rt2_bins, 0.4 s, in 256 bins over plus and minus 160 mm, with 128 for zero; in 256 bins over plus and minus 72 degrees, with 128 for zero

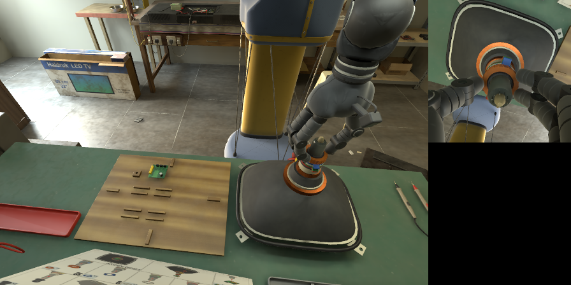R 844 -28 267, -1 1 -100, 24 -97 -1, 42, tips 0 -33 176, 15 31 178, -15 31 178. Base. Camera 1207 -216 625, -71 -9 -70, -11 99 -1

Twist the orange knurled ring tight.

0 129 128 128 127 128 51 210 128 128 128 128 128 128 128 128 128 128 128 128
